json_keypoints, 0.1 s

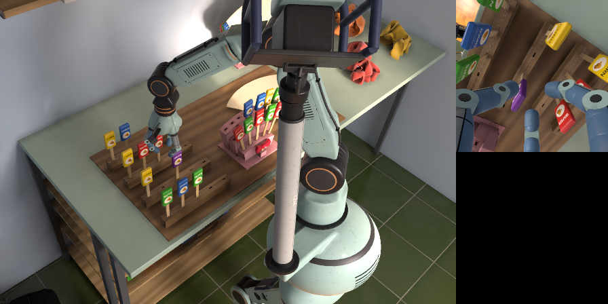R 370 232 212, 0 3 -100, 100 1 0, 34, tips 0 -25 146, 21 13 146, -22 12 146. Base. Camera -436 800 1242, 48 -50 -73, -67 -74 6
{"arm": {"points": [370.1, 228.1, 331.9, 342.7, 231.9, 212.0, 396.9, 232.5, 211.9], "thumb": [0.0, -25.4, 146.4], "index": [21.1, 13.1, 146.2], "middle": [-21.8, 12.5, 146.3]}, "base": [0.0, 0.0, 0.000]}

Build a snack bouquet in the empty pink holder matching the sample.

{"arm": {"points": [371.8, 274.6, 318.5, 345.1, 280.7, 198.6, 399.1, 281.3, 198.8], "thumb": [0.0, -25.4, 146.5], "index": [20.8, 12.8, 146.3], "middle": [-21.1, 12.5, 146.2]}}
